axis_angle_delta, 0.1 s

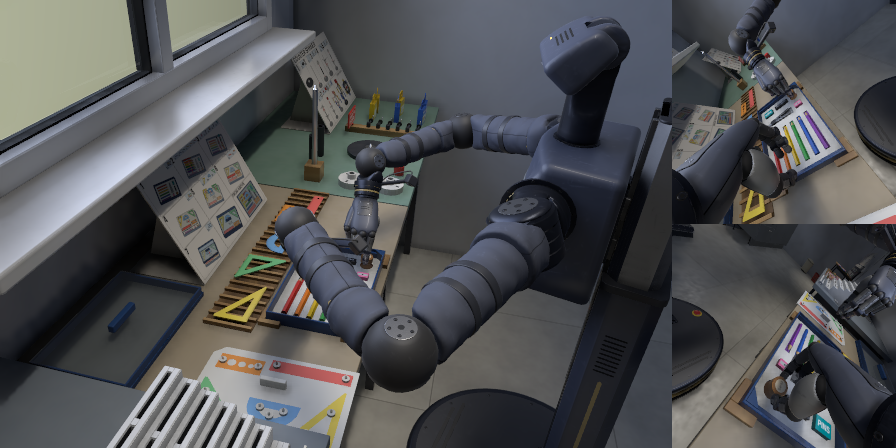R 439 12 38, -1 3 -100, -34 94 3, 13, tips 15 27 124, 15 66 125, 7 45 63, -10 43 56, -22 41 51. L 421 270 122, 1 0 -100, -28 96 0, 24, tips 15 -27 124, 24 -66 125, 6 -66 125, -10 -40 66, -22 -39 59. Base. Camera -28 1054 816, 40 -75 -52, -87 -49 3

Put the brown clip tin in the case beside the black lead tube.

right position: -0.1 0.0 0.0; rotation: 0.00 0.00 1.00 6.5; gripper: 0.0; thumb: 0.1 0.7 -0.1; index: 0.1 -0.6 -0.1; middle: 0.0 0.0 0.2; ring: 0.0 -0.1 0.2; little: 0.1 0.0 0.2
left position: 0.0 0.0 0.0; gripper: 2.4; thumb: 0.0 0.0 0.0; index: 0.0 0.0 0.0; middle: 0.0 0.0 0.0; ring: 0.0 0.0 0.0; little: 0.0 0.0 0.0
